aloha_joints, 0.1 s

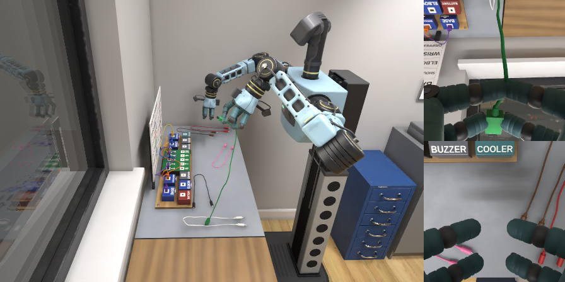R joints 97 81 -110 111 -97 71 -59, 436 -377 135, 12 0 -99, 0 -100 0, 20, tips 19 -18 109, 19 18 109, -19 18 109, -19 -18 109. L joints 100 81 -60 133 89 -99 -40, 415 297 423, 57 5 -82, -2 100 5, 0, tips 19 13 106, 19 3 106, -19 -12 109, -19 13 109. Torso joints 739. Base. Camera 524 1173 854, -7 -87 -48, -100 6 4
[1.745, 1.412, -1.039, 2.317, 1.561, -1.729, -0.702, 0.00, 0.019, 0.013, 0.106, 0.019, 0.003, 0.106, -0.019, -0.012, 0.109, -0.019, 0.013, 0.109, 1.686, 1.419, -1.921, 1.943, -1.702, 1.241, -1.029, 0.18, 0.019, -0.018, 0.109, 0.019, 0.018, 0.109, -0.019, 0.018, 0.109, -0.019, -0.018, 0.109, 0.739, 0.000, 0.000, 0.000]

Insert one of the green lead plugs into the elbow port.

[1.796, 1.373, -1.008, 2.276, 1.569, -1.769, -0.709, 0.00, 0.019, 0.005, 0.099, 0.019, 0.016, 0.092, -0.019, 0.008, 0.091, -0.019, -0.007, 0.091, 1.686, 1.418, -1.922, 1.943, -1.701, 1.240, -1.029, 0.18, 0.019, -0.019, 0.109, 0.019, 0.018, 0.108, -0.019, 0.018, 0.109, -0.019, -0.018, 0.109, 0.739, 0.000, 0.000, 0.000]
